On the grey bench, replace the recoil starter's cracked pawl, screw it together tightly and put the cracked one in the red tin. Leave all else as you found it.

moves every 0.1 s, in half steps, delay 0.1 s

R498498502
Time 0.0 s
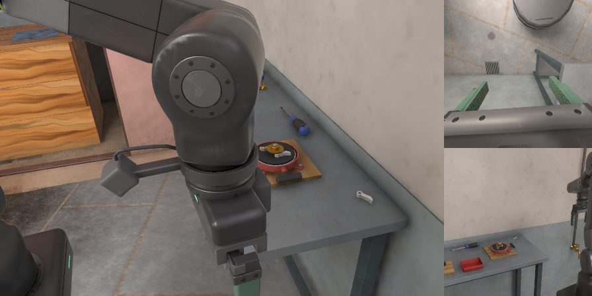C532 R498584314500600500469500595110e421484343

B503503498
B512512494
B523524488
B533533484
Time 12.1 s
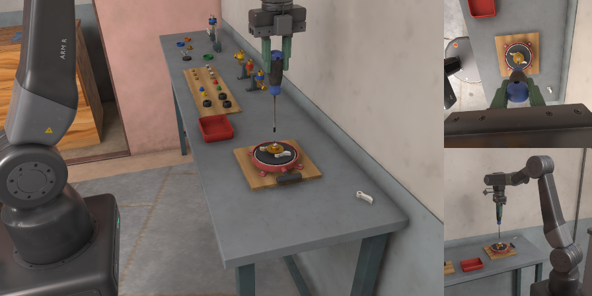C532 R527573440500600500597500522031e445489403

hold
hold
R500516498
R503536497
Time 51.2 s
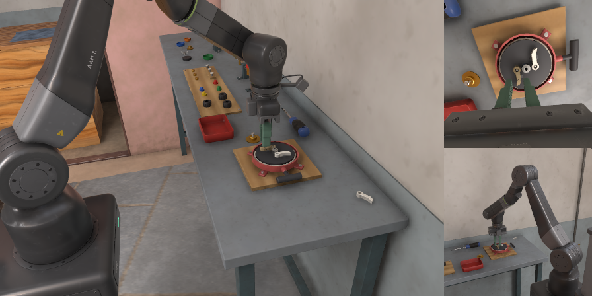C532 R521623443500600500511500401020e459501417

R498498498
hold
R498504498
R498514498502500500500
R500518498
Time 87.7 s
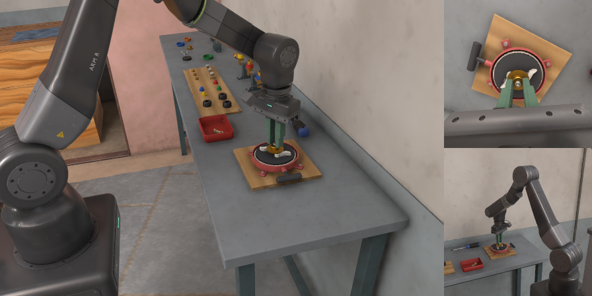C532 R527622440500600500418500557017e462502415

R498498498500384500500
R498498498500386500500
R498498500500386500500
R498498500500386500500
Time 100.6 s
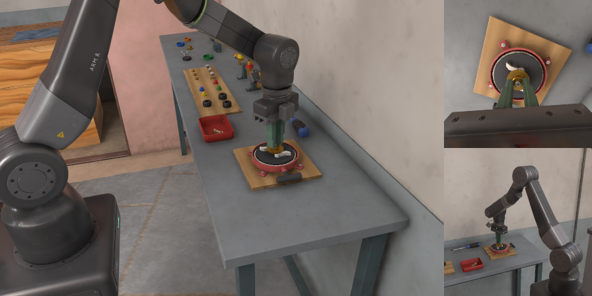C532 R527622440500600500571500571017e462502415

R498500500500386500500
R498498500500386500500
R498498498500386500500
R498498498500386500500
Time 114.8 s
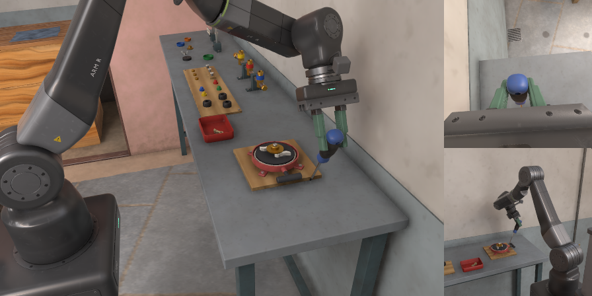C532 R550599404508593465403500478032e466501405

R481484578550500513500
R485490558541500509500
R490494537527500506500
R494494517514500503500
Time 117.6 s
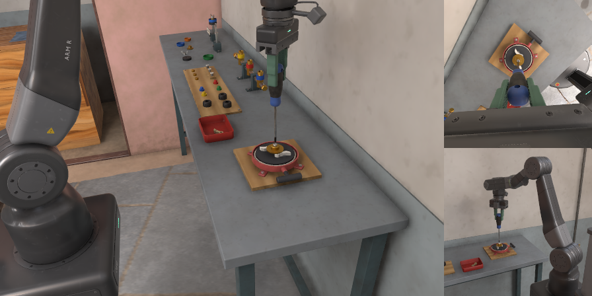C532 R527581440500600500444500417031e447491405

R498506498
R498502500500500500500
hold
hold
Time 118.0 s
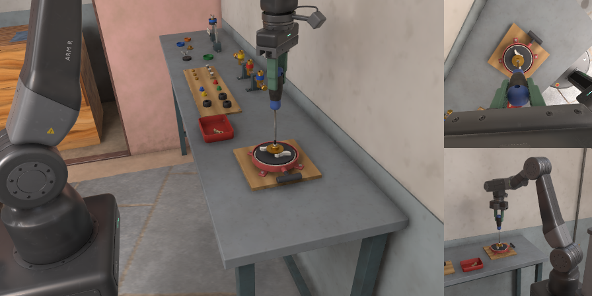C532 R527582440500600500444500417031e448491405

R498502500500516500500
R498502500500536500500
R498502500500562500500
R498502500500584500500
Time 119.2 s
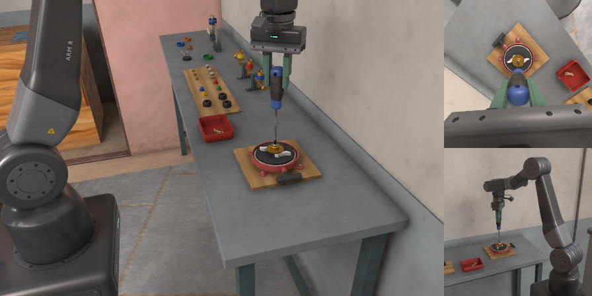C532 R527582440500600499415500553031e448491405

R500502500502584500500
R498502500502574500500
R498502500502570500500
R498502500502570500500
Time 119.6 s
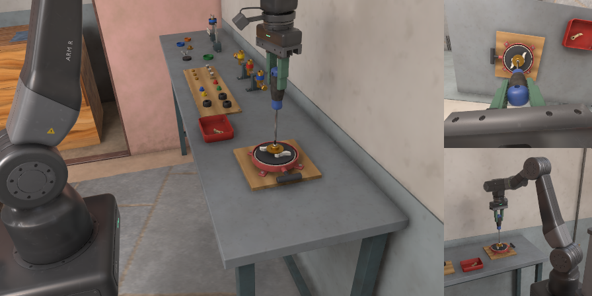C532 R527582440500600499463500593031e448491405

R498502500500570500500
R498502500500568500500
R498502500502552498500
R498498498500494500500
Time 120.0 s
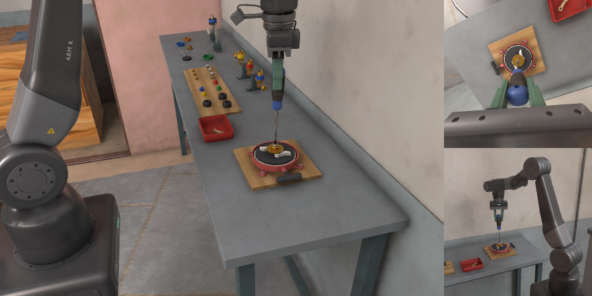C532 R527582440500600499517501599031e448491405

hold
hold
hold
hold
R498502498500516498500
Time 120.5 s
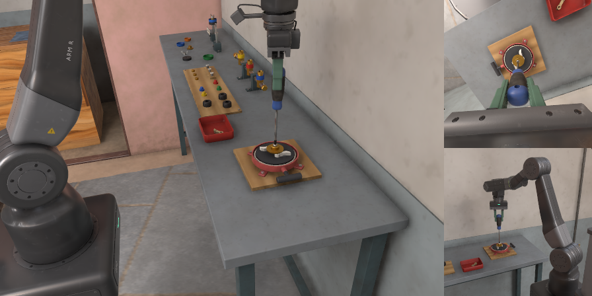C532 R527582440500600499510501599031e448491405

R498504498500534498500
R500504498500544498500
R500504498500550498500
R500504498500550498500
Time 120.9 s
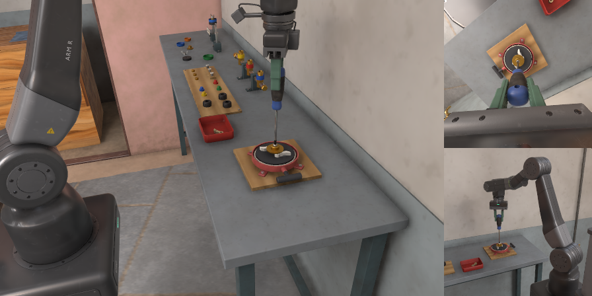C532 R527582440500600500533500594031e448491405

R500504498500544498500
R500504500500528498500
hold
hold
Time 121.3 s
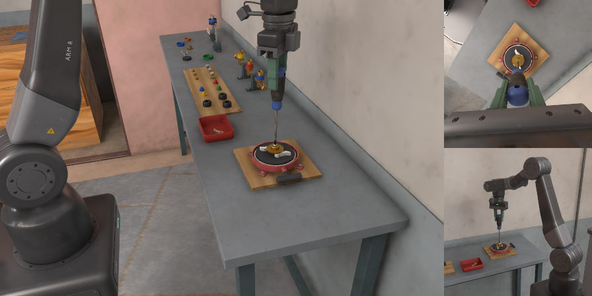C532 R527582440500600500553500585031e448491405

hold
R500504498500492500500
R500502498500480500500
R498500498500484498500
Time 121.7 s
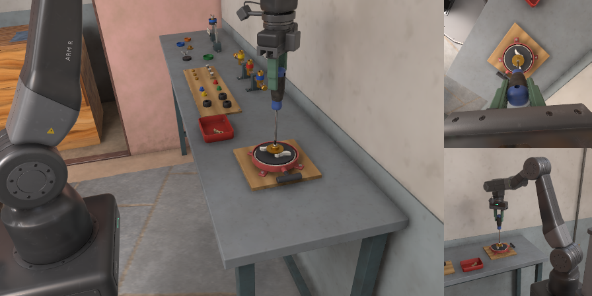C532 R528582440500600499549501587031e448491405

R498496498500494498500
R500488500
R500480502
R500478518506508501500
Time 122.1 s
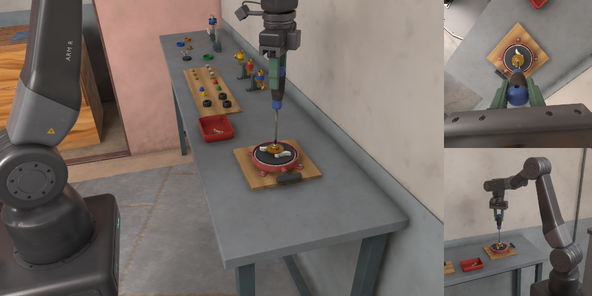C532 R528581440500600499545500589031e448491405

R503480544514518503500
R508496577521532507500
R510514605528544512500
R513524618532548515500
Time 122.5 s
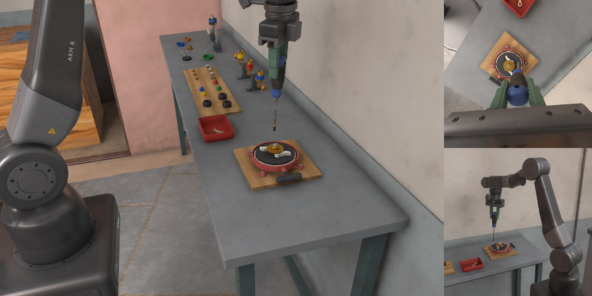C532 R529579450498600509557494582031e450492407

R512526621533550517500
R510528623532550521500
R513532619532546523504
R523542609531542525500
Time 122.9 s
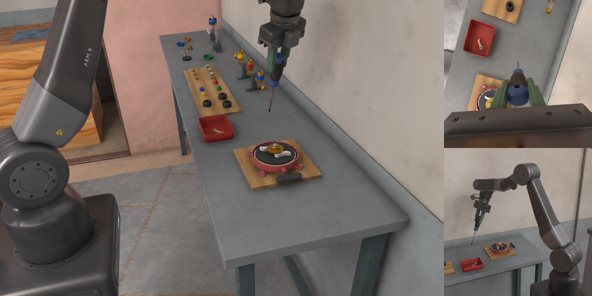C532 R532585477492594533584488553031e458500416

R537552592531538527500
R556560553528528522500
R566564514523518515500
R554558495516510510500
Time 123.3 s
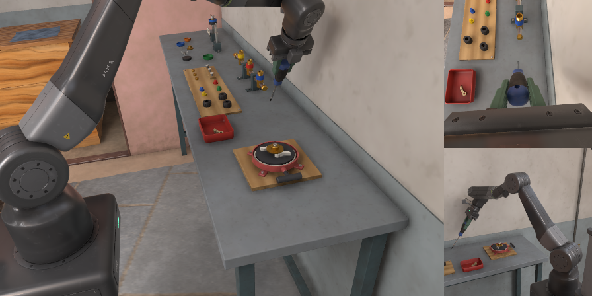C532 R540596497487582555597498526031e470512424

R533548491507504504500
R517540479492502498500
R510538465479502495500
R511554451461500491500
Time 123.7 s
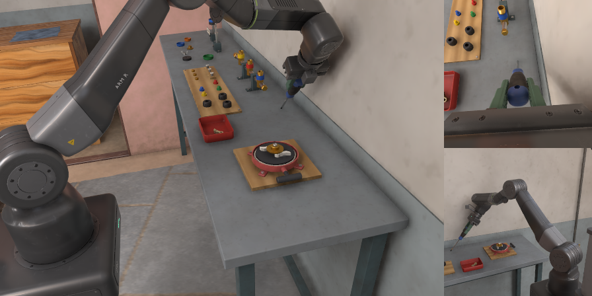C532 R549607496486579560598501521032e479521424

R510566447451500489504
R507574448447500488500
R506576454450500487500
R506574464452500487500
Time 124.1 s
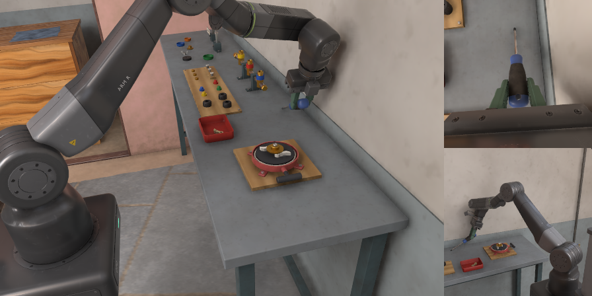C532 R551621485492594534598501521032e479525429

R504566474457500491500
R499548484467500493500
R501530488479500495516
R499512494
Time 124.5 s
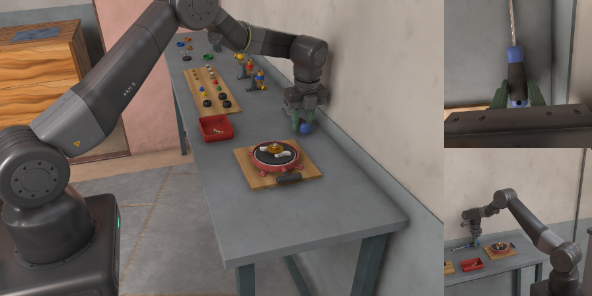C532 R552635480499600504598500521032e480534437

R499504496496500499500
R498498498
hold
hold
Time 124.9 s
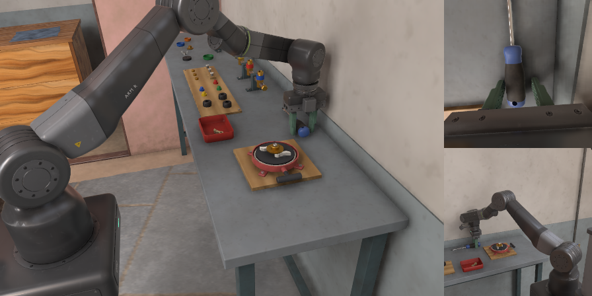C532 R552637479500600500598500521048e480536439

hold
hold
hold
R499498496
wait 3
R498476498
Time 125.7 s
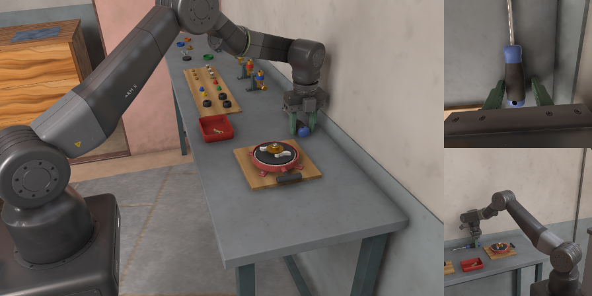C532 R552637479500600500598500521048e480536439

R495452497
R481428494
R463416490500500500532
R440414485
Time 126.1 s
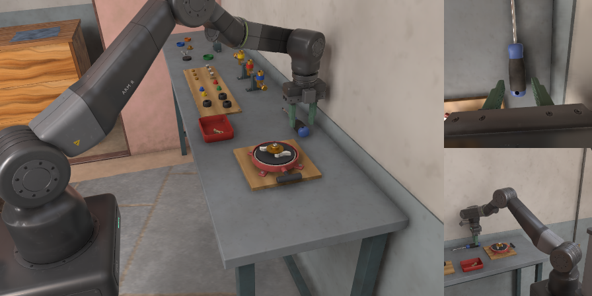C532 R551628479500600500598500521048e477530437

R422420481
R414422481
R414426479
R420434481
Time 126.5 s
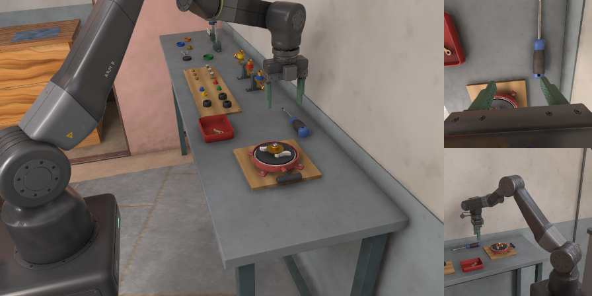C532 R533608475500600500598500521080e460508428

R430442483
R448456487
R465472490
R483486494
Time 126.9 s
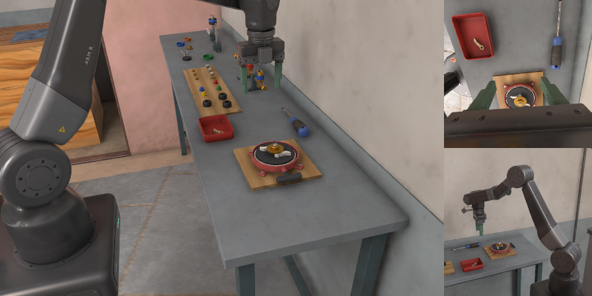C532 R520597472500600500598500521080e451500423

hold
hold
hold
hold
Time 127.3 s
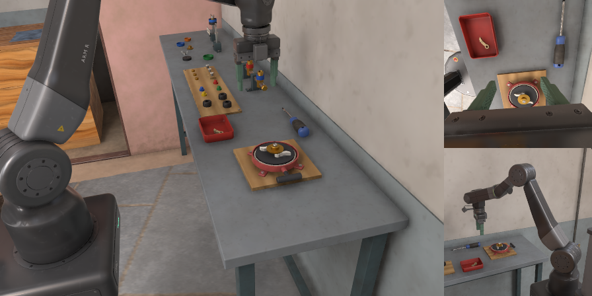C532 R518596471500600500598500521080e450498422

hold
hold
hold
hold
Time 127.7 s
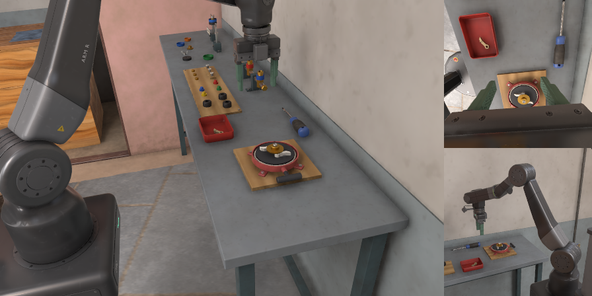C532 R518596471500600500598500521080e450499422

hold
hold
hold
hold
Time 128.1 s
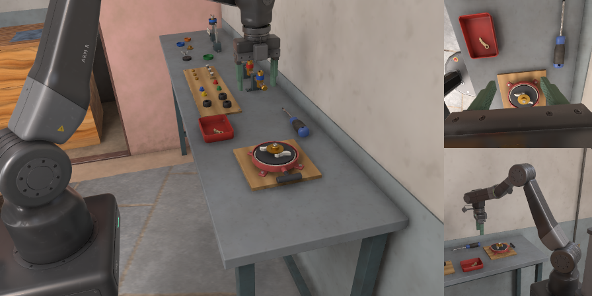C532 R518596471500600500598500521080e450498422

done
